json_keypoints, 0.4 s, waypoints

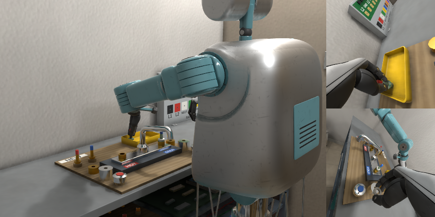R 347 -198 137, 0 0 -100, 70 72 0, 18, tips 15 30 124, 24 64 125, 6 63 125. L 614 -68 58, 16 13 -98, -69 72 -2, 4, tips 15 -37 125, 25 -55 126, 7 -57 125. Base. Camera -545 1053 546, 64 -73 -23, -75 -66 0
{"right": {"points": [346.9, -198.1, 256.7, 333.2, -212.2, 136.8, 360.0, -184.7, 136.6], "thumb": [15.1, 30.4, 124.0], "index": [24.0, 64.5, 125.0], "middle": [5.9, 63.2, 124.8]}, "left": {"points": [594.4, -82.9, 175.6, 605.6, -59.1, 57.9, 622.0, -76.4, 58.4], "thumb": [15.5, -37.2, 124.7], "index": [24.6, -54.6, 125.9], "middle": [6.6, -57.5, 125.3]}, "base": [0.0, 0.0, 0.000]}

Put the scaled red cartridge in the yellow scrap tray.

{"right": {"points": [346.9, -198.1, 256.7, 338.4, -206.8, 136.8, 354.7, -190.1, 136.7], "thumb": [15.3, 36.5, 122.4], "index": [23.6, 61.4, 124.2], "middle": [5.9, 60.6, 123.7]}, "left": {"points": [594.6, -82.8, 174.4, 602.5, -55.6, 56.6, 625.3, -79.5, 57.3], "thumb": [15.4, -31.6, 124.7], "index": [24.5, -61.0, 125.8], "middle": [6.6, -62.8, 125.3]}, "base": [0.0, -0.2, 0.000]}
